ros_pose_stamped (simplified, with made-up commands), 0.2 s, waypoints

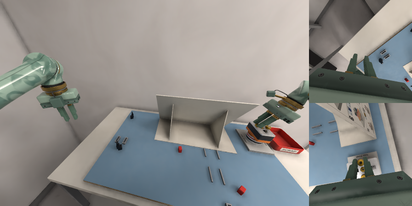R 489 -583 140, 15 42 -90, 94 -33 0, 19. L 576 298 209, 0 0 -100, 25 -97 0, 20. Base. Head -8 31. Camera 177 -12 494, 85 -12 -52, -14 -99 0
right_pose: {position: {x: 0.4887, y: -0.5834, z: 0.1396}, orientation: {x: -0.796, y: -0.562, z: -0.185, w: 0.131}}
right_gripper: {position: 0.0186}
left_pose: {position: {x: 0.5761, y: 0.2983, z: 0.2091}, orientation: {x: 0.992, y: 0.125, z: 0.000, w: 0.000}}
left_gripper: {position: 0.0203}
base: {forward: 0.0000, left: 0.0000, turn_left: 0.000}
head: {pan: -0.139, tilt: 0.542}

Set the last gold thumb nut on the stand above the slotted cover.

right_pose: {position: {x: 0.4887, y: -0.5844, z: 0.1383}, orientation: {x: -0.796, y: -0.562, z: -0.184, w: 0.130}}
right_gripper: {position: 0.0000}
left_pose: {position: {x: 0.5762, y: 0.2979, z: 0.2090}, orientation: {x: 0.992, y: 0.125, z: 0.000, w: 0.000}}
base: {forward: 0.0001, left: 0.0001, turn_left: 0.000}
